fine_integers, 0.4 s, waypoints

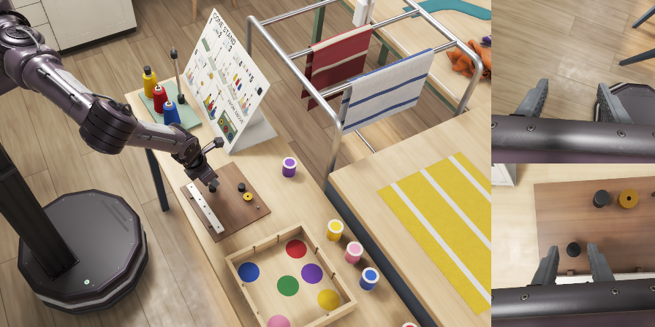R 371 -483 73, 34 -5 -94, -15 -99 0, 37. L 228 477 133, 42 0 -91, 0 -100 0, 64. Base. Camera -126 -1197 1327, 39 44 -81, 74 -67 0
37109,-48339,7330,30614,-2242,5377,3713,22829,47733,13303,-30664,35,-6808,6415,0,0,0

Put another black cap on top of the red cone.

37171,-48227,2433,30633,-2160,5469,3713,22843,47729,13300,-30677,30,-6808,6415,1,0,1
